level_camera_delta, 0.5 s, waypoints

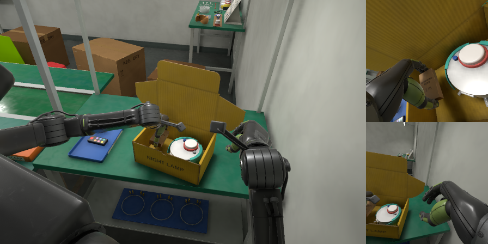R 151 420 460, -24 80 55, 58 -34 74, 26, tips 15 26 125, 24 68 125, 6 68 125, -10 40 66, -21 39 60. L -69 620 700, -12 99 11, -25 8 -96, 81, tips 15 -2 125, 24 -96 125, 6 -99 125, -10 -43 56, -22 -42 51. Base. Camera 716, 2 62 79, 100 -4 0

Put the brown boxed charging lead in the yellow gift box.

R500500500500500500499t500500500i500500500m500500500r500500500l500500500 L498561500500498500485t501489501i500508501m500502500r500501500l500500500 B500500500
